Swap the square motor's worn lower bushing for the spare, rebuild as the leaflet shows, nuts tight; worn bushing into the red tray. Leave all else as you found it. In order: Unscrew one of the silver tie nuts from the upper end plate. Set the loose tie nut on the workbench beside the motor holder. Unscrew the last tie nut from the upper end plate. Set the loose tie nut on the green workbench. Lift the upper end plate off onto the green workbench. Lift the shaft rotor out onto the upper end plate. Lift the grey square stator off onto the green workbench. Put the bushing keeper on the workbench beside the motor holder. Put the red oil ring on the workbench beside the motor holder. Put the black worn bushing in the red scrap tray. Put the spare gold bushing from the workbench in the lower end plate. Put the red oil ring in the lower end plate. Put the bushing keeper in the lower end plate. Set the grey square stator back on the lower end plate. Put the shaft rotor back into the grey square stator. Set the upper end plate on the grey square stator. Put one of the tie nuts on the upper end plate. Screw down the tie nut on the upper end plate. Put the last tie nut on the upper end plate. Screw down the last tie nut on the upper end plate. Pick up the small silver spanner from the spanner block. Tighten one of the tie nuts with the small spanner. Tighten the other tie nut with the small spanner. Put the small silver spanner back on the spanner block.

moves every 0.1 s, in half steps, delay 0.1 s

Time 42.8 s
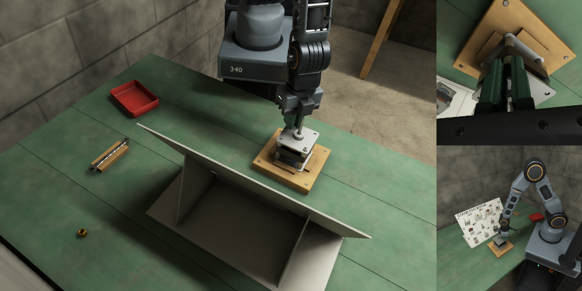C548 R553644394500600500593500538009e546518431

R500498500500390500500
R500498500500390500500
R500500500499390502500
R500500500498390501500
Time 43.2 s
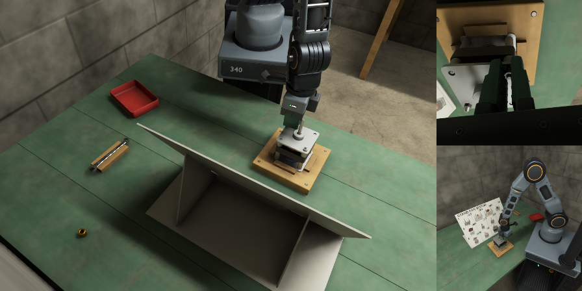C548 R553643394500600500534500594009e546518431

R500498500500392500500
R500498500501390502500
R500500500501390502500
R500500500500392500500
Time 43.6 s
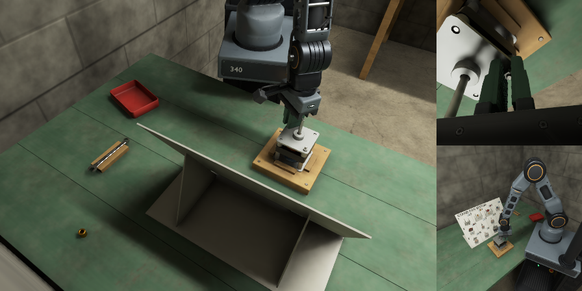C548 R553643394500600500452500588009e546518431

R500496500500392500500
R500496500500414500500
R500498500500460500500
hold
